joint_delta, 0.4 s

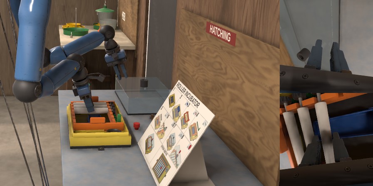R joints -41 -19 122 -8 -82 -122, 337 -31 86, 36 14 -92, -26 -93 -24, 28. L joints -8 11 106 0 -94 69, 565 150 164, 37 -5 -93, -81 47 -35, 22. Torso joints 749. Base. Camera -321 -1832 710, 43 86 -28, 90 -43 5

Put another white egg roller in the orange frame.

R621563525530410368503 L500501498500501500500 B500500500
